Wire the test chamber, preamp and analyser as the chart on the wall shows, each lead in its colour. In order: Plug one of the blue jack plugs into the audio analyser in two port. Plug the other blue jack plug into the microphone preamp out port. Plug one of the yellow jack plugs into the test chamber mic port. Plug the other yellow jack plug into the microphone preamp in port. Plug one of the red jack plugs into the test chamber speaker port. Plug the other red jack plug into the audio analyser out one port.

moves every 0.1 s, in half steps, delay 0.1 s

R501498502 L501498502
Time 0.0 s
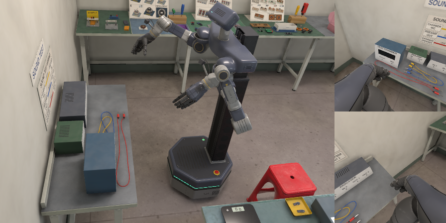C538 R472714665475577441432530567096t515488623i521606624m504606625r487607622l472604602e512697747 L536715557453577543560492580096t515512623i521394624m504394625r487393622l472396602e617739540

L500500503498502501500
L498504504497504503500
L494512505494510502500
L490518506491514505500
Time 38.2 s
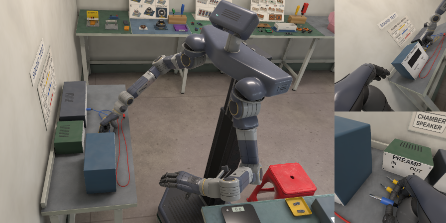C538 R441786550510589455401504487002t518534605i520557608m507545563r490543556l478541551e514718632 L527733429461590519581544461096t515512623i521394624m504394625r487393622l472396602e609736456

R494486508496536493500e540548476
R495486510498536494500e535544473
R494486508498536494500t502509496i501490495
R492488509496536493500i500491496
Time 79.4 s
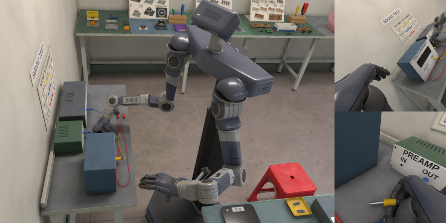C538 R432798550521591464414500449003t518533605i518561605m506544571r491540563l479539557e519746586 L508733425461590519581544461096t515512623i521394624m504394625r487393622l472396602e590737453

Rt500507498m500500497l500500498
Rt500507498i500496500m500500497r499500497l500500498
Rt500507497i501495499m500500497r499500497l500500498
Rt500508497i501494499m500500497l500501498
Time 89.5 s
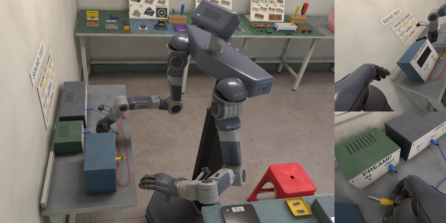C538 R432782541486580442438539568002t518534606i518557608m506545563r490543556l478542551e528746582 L508733425461590519581544461096t515512623i521394624m504394625r487393622l472396602e590737453

R500506494495534488500
R500506494496534490500e468498509
R499508496496534490500
R497508497495534488500
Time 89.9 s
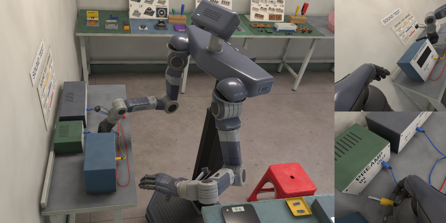C538 R431784540476580444464546581002t518534606i518557608m506545563r490543556l478542551e520746584 L508733425461590519581544461096t515512623i521394624m504394625r487393622l472396602e590737453

R499508496494532490500
R500508497495530491500
R497508497496528490500
R490514498498524491500
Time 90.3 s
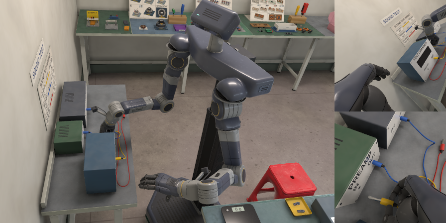C538 R430786539470580448488551585002t518534606i518557608m506545563r490543556l478542551e514745583 L508733425461590519581544461096t515512623i521394624m504394625r487393622l472396602e590737453

R487518498498516494500
R486516499497508497500
R487512500
R494508500
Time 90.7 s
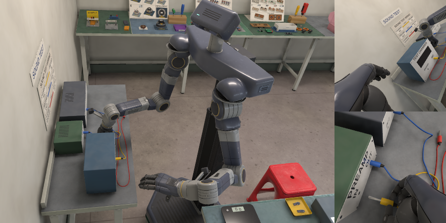C538 R427789538468580450496552585002t518534606i518557608m506545563r490543556l478542551e510744583 L508733425461590519581544461096t515512623i521394624m504394625r487393622l472396602e590737453

hold
hold
hold
R498498501
R496498501
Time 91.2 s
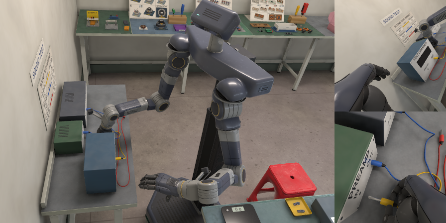C538 R426790538468580449496552585002t518534606i518557608m506545563r490543556l478542551e509744582 L508733425461590519581544461096t515512623i521394624m504394625r487393622l472396602e590737453

R493498501
R491500502
R491500502498500501500
R493498501
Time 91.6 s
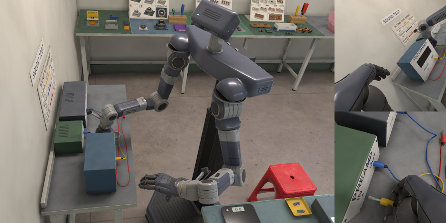C538 R424790538468580449496552585002t518534606i518557608m506545563r490543556l478542551e507744582 L508733425461590519581544461096t515512623i521394624m504394625r487393622l472396602e590737453

R494498502
R493500501501500502500
R491500502
R492498499
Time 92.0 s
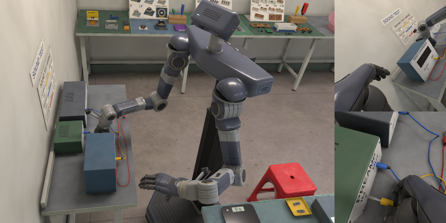C538 R422790538467580449495552585002t518534606i518557608m506545563r490543556l478542551e506743582 L508733425461590519581544461096t515512623i521394624m504394625r487393622l472396602e590737453

R492498499
R492496499
R492496499
R492496499
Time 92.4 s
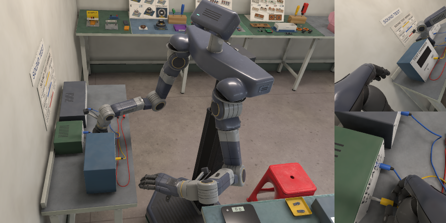C538 R420790537467580449495552585002t518534606i518557608m506545563r490543556l478542551e504743582 L508733425461590519581544461096t515512623i521394624m504394625r487393622l472396602e590737453

R492498499
R490498501
R490498501
R489496499498500501500t500512494i502489494
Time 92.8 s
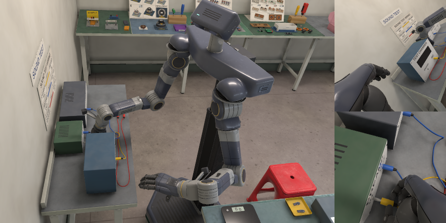C538 R418790537468580450496552585002t517534606i518557608m506545563r490543556l478542551e501742581 L508733425461590519581544461096t515512623i521394624m504394625r487393622l472396602e590737453

R486496499t501513493i502487493
R485498497t502515491i503486491
R483498496t504516491i503484490
R483494496t504518489i498482487
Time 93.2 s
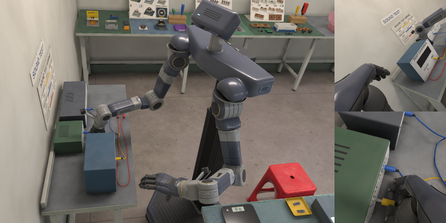C538 R416790537467580449496552585001t515535605i522558609m506545563r490543556l478542551e500741581 L508733425461590519581544461096t515512623i521394624m504394625r487393622l472396602e590737453

R489496499i502481487
R486496499t506518489
R483496499t507518490
R480496499
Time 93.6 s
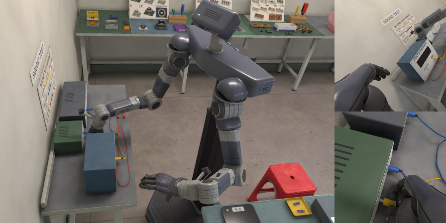C538 R415790536468580449496552585001t514536605i519558609m506545563r490543556l478542551e498740581 L508733425460590519581544461096t515512623i521394624m504394625r487393622l472396602e590737453

R477496498
R476494497
R482494497e481492503
hold
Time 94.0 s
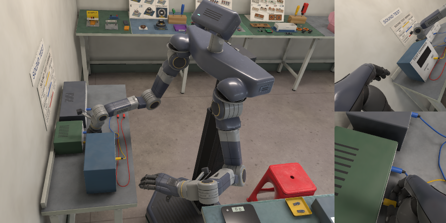C538 R412790536468580449496552585001t514536605i519558609m506545563r490543556l478542551e495739581 L508733425461590519581544461096t515512623i521394624m504394625r487393622l472396602e590737452

hold
R496496501
R498496501
R500498503
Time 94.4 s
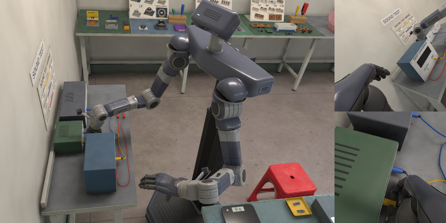C538 R412790536467580449495552585001t515535606i519557609m506545563r490543556l478542551e496739581 L508733425461590519581544461096t515512623i521394624m504394625r487393622l472396602e590737452

R503498503
R505498503
R505500503
R505500503t507519489
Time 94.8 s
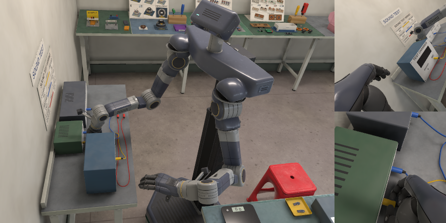C538 R413790536467579449495552585001t516535606i519557608m506545563r490543556l478542551e497740581 L508733425461590519581544461096t515512623i521394624m504394625r487393622l472396602e590737453

R508500503
hold
R505500503
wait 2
Rt503510495i501490495
Rt500500499i500499500
Rt500498500i500501500
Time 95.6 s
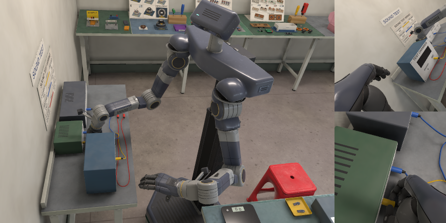C538 R413790536467579449495553585001t516534606i519557609m506545563r490543556l478542551e497740581 L508733425461590519581544461096t515512623i521394624m504394625r487393622l472396602e590737453

Rt500497501i500503500
Rt500496500i500504499
Rt500493501i500509499m500499503r500499502l500499501
Ri499507499m500499507r500497503l500499504
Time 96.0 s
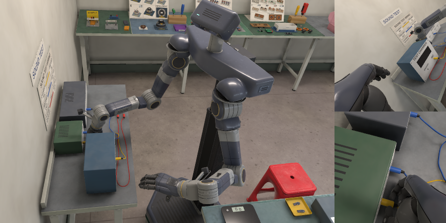C538 R414790536467580449495552585007t517530607i518560609m506545563r490543556l478542551e497740581 L508733425461590519581544461096t515512623i521394624m504394625r487393622l472396602e590737453

Rt501498500m500498507r500498506l500499503
Rt501501499i499501500m500499507r500499504l501499505
Rm500500505r500500503l501499504
Rr500500502l500500503
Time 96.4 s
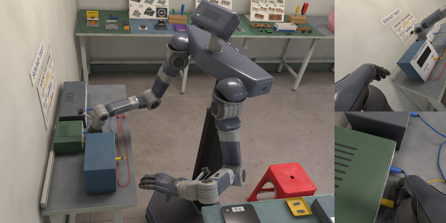C538 R414790536467580449495552585013t517527607i517566608m506543570r490540561l478540555e497740581 L508733425461590519581544461096t515512623i521394624m504394625r487393622l472396602e590737453

Rm500501502r500500502l500500502
Rr500500502
Rr500500502
R501494504r500500502l501500501
R504484510r500500502
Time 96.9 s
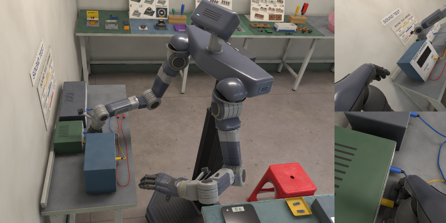C538 R414790536467580449495552585012t517528606i517567608m507544574r490540564l478540559e497740581 L508733425461590519581544461096t515512623i521394624m504394625r487393622l472396602e590737453

R506476516503494500500l500499501
R509472519506486498500
R510476515509480498500
R509482511510472496500
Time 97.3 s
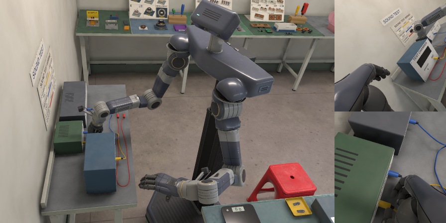C538 R415785539471581449490550586012t517528606i517567608m507544574r490540566l478539560e498741583 L508733425461590519581544461096t515512623i521394624m504394625r487393622l472396602e590737453

R508486509513468497500
R508486509514468498500
R509486508514466498500
R509486508513466500500
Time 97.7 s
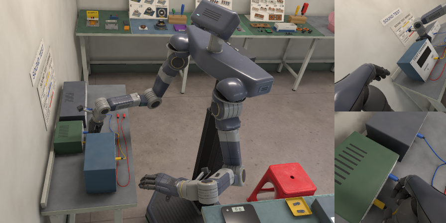C538 R417783541483586452472543586012t517528606i517567608m507544574r490540566l478539560e498740584 L508733425461590519581544461096t515512623i521394624m504394625r487393622l472396602e590737453

R509486508514466501500
R508484506514466501500
R508484506513466502500e499498514
R507484508514466504500
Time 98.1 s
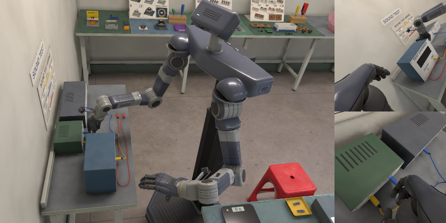C538 R419779542497592460447532578012t517528606i517567608m507544574r490540566l478539560e499740587 L508733425461590519581544461096t515512623i521394624m504394625r487393622l472396602e590737453

R507484508512466505500
R508484506512466505500
R507484508512468505500
R507484508512466508500
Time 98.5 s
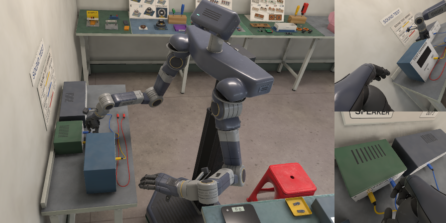C538 R421776544503595469427523565012t517528606i517567608m507544574r490540566l478539560e501741589 L508733425461590519581544461096t515512623i521394624m504394625r487393622l472396602e590737453

R507482508511466509500
R505482506511466509500
R504482507511466509500
R505484506509466511500
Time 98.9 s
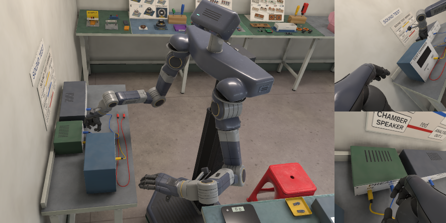C538 R422772546503598479411512544012t517528606i517567608m507544574r490540566l478539560e505742590 L508733425461590519581544461096t515512623i521394624m504394625r487393622l472396602e590737453

R507484508508468512500
R505482509508468512500e523504509
R504482507508466512500
R504484507505466512500
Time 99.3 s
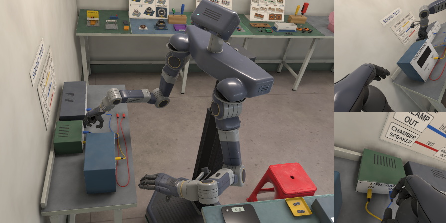C538 R422769547500599485403503524012t517528606i517567608m507544574r490540566l478539560e510743592 L508733425461590519581544461096t515512623i521394624m504394625r487393622l472396602e590737453

R504484507505466512500
R505482509505466515500
R504482510505466515500
R502484509503466513500
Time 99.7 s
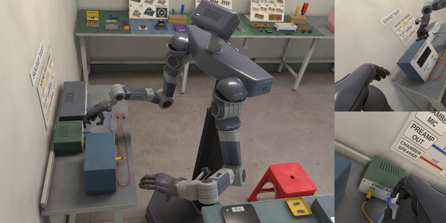C538 R423765549493599488400493497012t517528606i517567608m507544574r490540566l478539560e517745591 L508733425461590519581544461096t515512623i521394624m504394625r487393622l472396602e590737453

R502484509500466513500
R501482510499466514500
R501482510499466514500
R502484511499466514500
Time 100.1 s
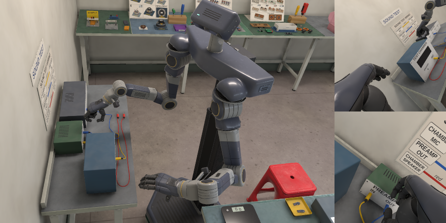C538 R422761550486598487406483471012t517528606i517567608m507544574r490540566l478539560e522745590 L508733425461590519581544461096t515512623i521394624m504394625r487393622l472396602e590737453

R502484511497466515500
R501484510496466514500
R499486511496466514500e488496526
R498484513495466512500
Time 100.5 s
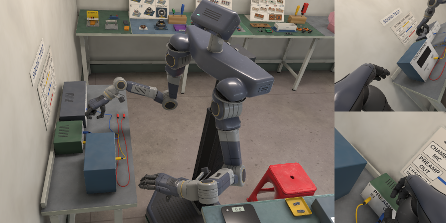C538 R422757552479596480421471446012t517528606i517567608m507544574r490540566l478539560e522745592 L508733425461590519581544461096t515512623i521394624m504394625r487393622l472396602e590737453

R500486513494466511500
R500486513494466511500
R498488513494472511500
R499492511492476509500
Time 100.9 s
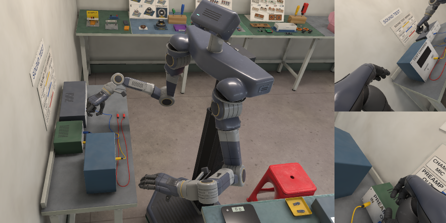C538 R421754554477593470440462429012t517528606i517567608m507544574r490540566l478539560e518743599 L508733425461590519581544461096t515512623i521394624m504394625r487393622l472396602e590737452

R502496509494482505500
R502498509495488504500
R501500504497492503500
hold
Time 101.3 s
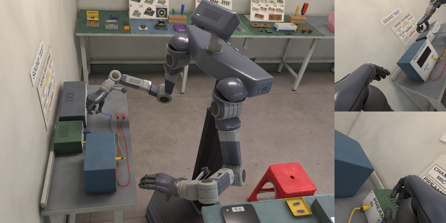C538 R421753556477590463451457424012t517528606i517567608m507544574r490540566l478539560e516742602 L508733425461590519581544461096t515512623i521394624m504394625r487393622l472396602e590737453

hold
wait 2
B500498500
B499493499
B497485497
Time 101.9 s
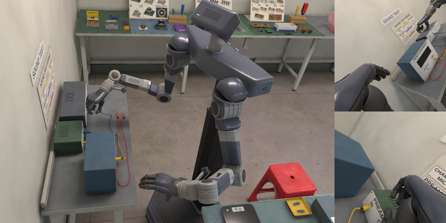C538 R421753556477590463452457424012t517528606i517567608m507544574r490540566l478539560e515742603 L508733426461590519581544461096t515512623i521394624m504394625r487393622l472396602e589737454

R501500507 B496476496
B495469495
B494462494
B493455493
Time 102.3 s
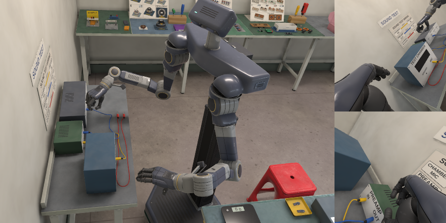C538 R419753567476590464451457425012t517528606i517567608m507544574r490540566l478539560e514742612 L504733435461590519581544460096t515512623i521394624m504394625r487393622l472396602e586737462

B492450492
B491445491
B491441491
B490438490
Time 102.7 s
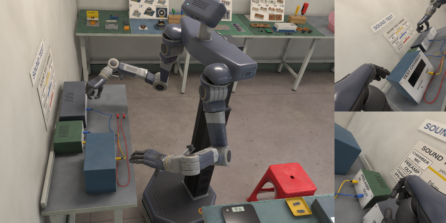C538 R413754592476590464449457426012t517528606i517567608m507544574r490540566l478539560e509742635 L495733458461590520580544458096t515512623i521394624m504394625r487393622l472396602e578737483

B490435490
B489433490
B489433489
B489434489
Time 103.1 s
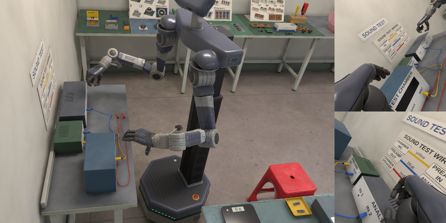C538 R406754625475590465447457427012t517528606i517567608m507544574r490540566l478539560e503742664 L484733489462590521578544456096t515512623i521394624m504394625r487393622l472396602e567737511

B490436490
B490438490
B491441490
B491445491
